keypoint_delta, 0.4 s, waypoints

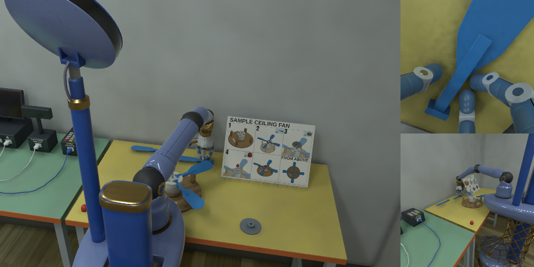R 68 1195 1616, 0 100 1, 14 -1 99, 25, tips 0 -38 147, 10 6 147, -10 6 146. Base. Camera 1210, 2 54 84, 100 -4 0

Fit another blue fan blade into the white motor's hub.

R500502501500500504500500492t500505500i496498499m504498500 B500500500
